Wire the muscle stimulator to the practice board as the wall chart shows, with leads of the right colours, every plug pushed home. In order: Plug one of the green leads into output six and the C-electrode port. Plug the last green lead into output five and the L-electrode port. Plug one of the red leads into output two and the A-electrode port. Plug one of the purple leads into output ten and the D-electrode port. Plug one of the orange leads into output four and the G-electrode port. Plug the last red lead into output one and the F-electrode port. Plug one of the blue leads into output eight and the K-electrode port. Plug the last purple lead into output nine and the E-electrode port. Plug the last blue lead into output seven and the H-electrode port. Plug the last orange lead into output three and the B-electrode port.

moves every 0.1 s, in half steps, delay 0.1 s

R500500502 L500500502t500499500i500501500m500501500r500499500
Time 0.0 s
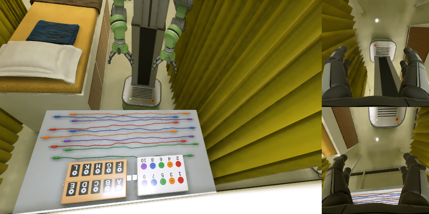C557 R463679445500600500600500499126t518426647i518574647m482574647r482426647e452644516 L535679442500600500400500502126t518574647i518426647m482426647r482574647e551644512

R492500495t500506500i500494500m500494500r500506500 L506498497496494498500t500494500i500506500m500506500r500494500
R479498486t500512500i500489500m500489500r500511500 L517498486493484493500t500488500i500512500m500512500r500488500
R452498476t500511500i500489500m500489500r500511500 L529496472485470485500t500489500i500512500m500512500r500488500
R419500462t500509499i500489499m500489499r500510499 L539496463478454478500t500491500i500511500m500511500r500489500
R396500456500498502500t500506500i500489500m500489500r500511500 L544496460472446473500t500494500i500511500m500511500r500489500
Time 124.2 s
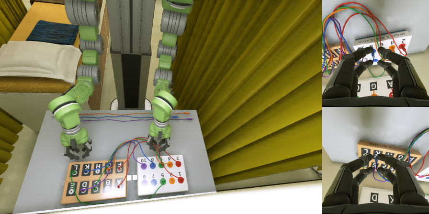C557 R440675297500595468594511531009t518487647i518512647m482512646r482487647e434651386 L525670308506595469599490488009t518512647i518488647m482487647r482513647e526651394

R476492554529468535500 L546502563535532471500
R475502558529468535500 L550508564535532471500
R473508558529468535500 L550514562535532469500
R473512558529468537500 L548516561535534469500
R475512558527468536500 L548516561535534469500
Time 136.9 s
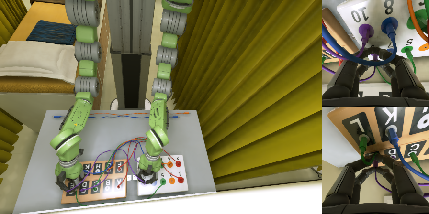C557 R435693265493588452599499484000t518496645i518505646m482508647r482493647e435655370 L513688274493590457599500484000t518503644i518494645m482492646r482509646e524651375

hold
R500534498 L500536498
hold
hold
R500524500t500532476i500455460m500452458r500548458 L502526500t500469476i500545461m500546460r500454460
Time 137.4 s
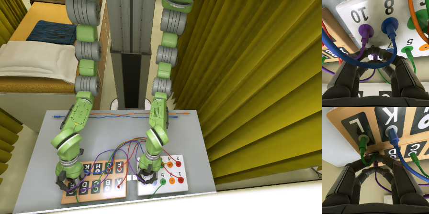C557 R435694265493587450599499484000t518496645i518505646m482508647r482492647e435656370 L513688274492589455599500484000t518503644i518494645m482492646r482509646e525651375

R502512500t500518489i500471481m500468479r500531479 L502514500t500483489i500529481m500530480r500469480
R502504502t500499499i500497497m500493496r500506496 L502506502t500502500i500504498m500506497r500494497
R502498502t500491502i500507501m500504500r500495500 L502500502t500509502i500493501m500495500r500504500
R501494506i500509501m500505500r500494500 L501496506m500495501r500505501
R502486511t500495501i500509502m500505501 L502490511m500494501r500505501
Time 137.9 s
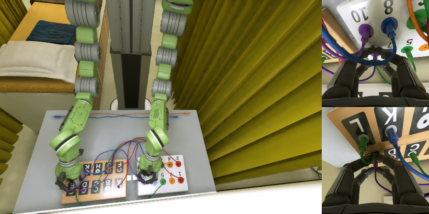C557 R435694265493588453599499484000t518492645i518506645m482509646r482491646e435655370 L513688274493590458599501484000t518508646i518494645m482491646r482509646e525651375

R503474517i500508501 L503474517m500497501
R503464525i500505501m500501500r500499500 L503460525m500499500r500501500
R504450529502496502500i500500501r500501500 L505450532m500501500r500499500
R503440535505494505500i500497500 L509440537501502496500r500499500
R496432546512486511500 L514432548507510485500
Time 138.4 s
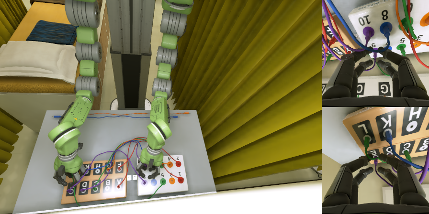C557 R435685271493588454599501486012t518487647i518516647m482513646r482487646e435656372 L514679280493590458599500484009t518512647i518488646m482487647r482513647e525652378

R488432559521478519500 L522432562516518475500
R476448566528470524500 L528448571522524466500
R467470569533466529500 L531470576523528460500
R462484572534464532500 L532484578525530460500
R460492571532464531500m500499500 L534494579526528463500
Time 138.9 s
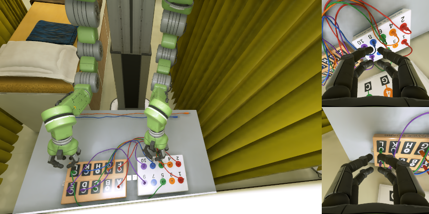C557 R429672287483594471597521512010t518487647i518513647m482513646r482488646e435650373 L521667297512595471590478463009t518512647i518487646m482487647r482513647e523646381

R460498571532464531500 L534502579528528463500
R462502572534464532500 L535508577528528463500
R464508572534464532500 L537512575528528463500
R466512573534464532500 L537516575530526465500
R466514573534464532500 L537520575531526468500
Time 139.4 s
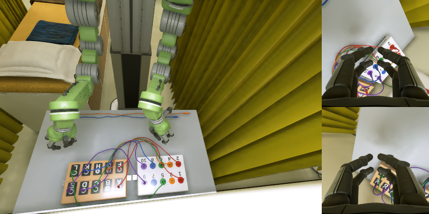C557 R419672305465593487580536547010t518487647i518513647m482512646r482488646e435645383 L530667316535593486570464438009t518512647i518487646m482487647r482512647e522642394

R468514573534466532500 L538520573529526467500
R468514573532466531500 L538520573529526467500
R469514571532464531500 L536522573531524468500
R469516571532464531500 L534522573531524470500e506508550
R470518571534464532500 L536524573531522470500e508522551
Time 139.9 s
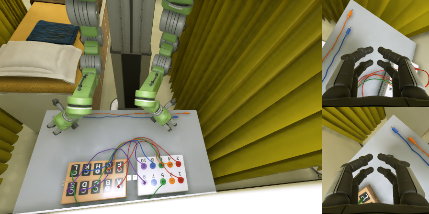C557 R409676326440580498544535583010t518487647i518513647m482512646r482488646e435646398 L541673338561580499540469414009t518512647i518487646m482487647r482512647e523641409

R473518570534464532500e494520568 L534524573531522470500e510528551
R471520569532466531500e496514536 L534526573533520472500e513528554
R470522571533466529500e495506534 L534526573533520472500e515524556
R468526573531464529500e481516588 L530530572531518472500e509510533
R464542566525468526500 L520546568526516475500
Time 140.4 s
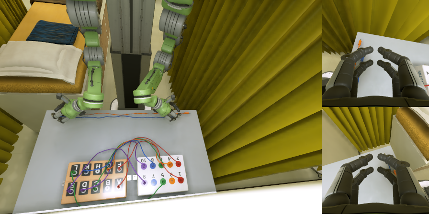C557 R401680344420561498507513599010t518487647i518513647m482512646r482488646e433649417 L551679357580560505515489402009t518512647i518487646m482487647r482512647e526648425

R460554553520476521500 L508560559520512482500
R467556532512486513500 L496560538512506490500
R474550515505494507500 L488552516
R485534503 L489536504500500500500
R492520500 L492520500
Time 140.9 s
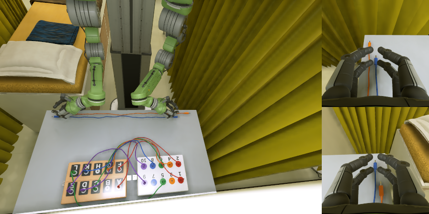C557 R392693354414550491490500599010t518487647i518513647m482512646r482488646e429655434 L551693368587550506507500400009t518512647i518487646m482487647r482512647e529652433

L496508501
R500502502
L500500502
hold
hold
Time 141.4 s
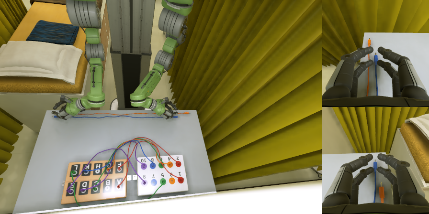C557 R391695353414550491490500599010t518487647i518513647m482512646r482488646e430656434 L551695367586550506507500400009t518512647i518487646m482487647r482512647e529653433

hold
hold
hold
L500500500
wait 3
R498520500 L502522498500498500500
